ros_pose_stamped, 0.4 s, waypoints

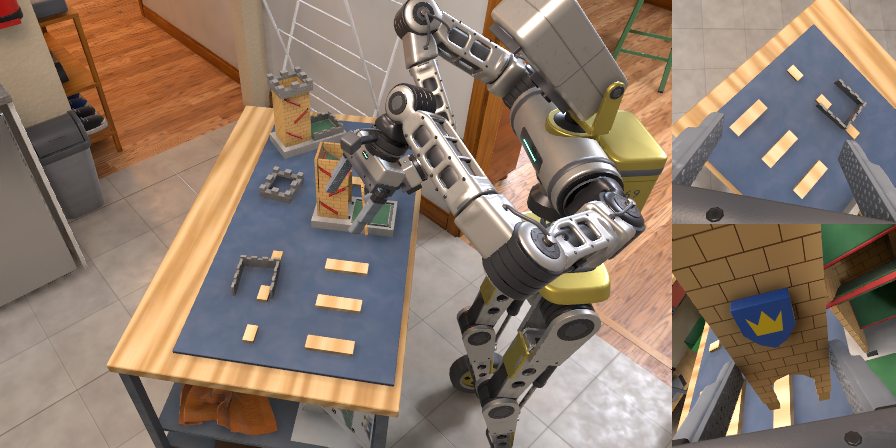R 418 -93 158, 87 12 -47, -10 -90 -42, 71. L 495 165 355, 49 11 -86, 33 -94 7, 95. Base. Camera 553 884 1001, -4 -72 -69, -100 6 0
right_pose: {position: {x: 0.4175, y: -0.0929, z: 0.1576}, orientation: {x: -0.844, y: 0.154, z: -0.487, w: 0.162}}
right_gripper: {position: 0.0707}
left_pose: {position: {x: 0.4948, y: 0.1655, z: 0.3545}, orientation: {x: -0.950, y: -0.170, z: -0.262, w: 0.010}}
left_gripper: {position: 0.0948}
base: {forward: 0.0000, left: 0.0000, turn_left: 0.000}

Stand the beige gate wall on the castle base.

right_pose: {position: {x: 0.4205, y: -0.1499, z: 0.1486}, orientation: {x: -0.845, y: 0.124, z: -0.520, w: 0.019}}
right_gripper: {position: 0.0609}
left_pose: {position: {x: 0.4949, y: 0.1657, z: 0.3542}, orientation: {x: -0.950, y: -0.170, z: -0.262, w: 0.011}}
base: {forward: -0.0001, left: 0.0000, turn_left: 0.000}
